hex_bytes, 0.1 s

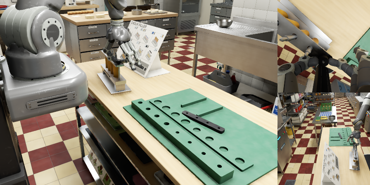R -96 374 1114, 2 100 -2, 88 -3 -48, 25, tips 0 -26 158, 30 97 176, 0 22 160, -30 99 175. Base. Camera 1375, 0 44 90, 100 0 0

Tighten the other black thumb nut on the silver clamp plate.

8008008007FC809654D3D8007E9803800800800800816803800800800800800800
